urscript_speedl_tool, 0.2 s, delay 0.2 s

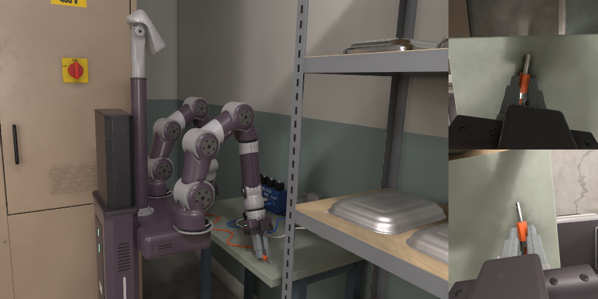R 145 589 1213, 18 94 -28, -85 0 -53, 15. L -79 589 1723, -9 94 33, 96 -1 29, 15. Base. Camera 607, 0 18 98, 100 -2 0

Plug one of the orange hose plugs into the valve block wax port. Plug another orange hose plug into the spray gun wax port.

speedl(in_tool([0.002, -0.095, -0.107, 0.23, 0.00, -0.65]), a=5) # right
rq_move(255) # right
speedl(in_tool([0.037, 0.054, -0.078, -0.19, -0.01, 0.53]), a=5) # left
rq_move(255) # left
set_base([0.000, 0.000, 0.00])
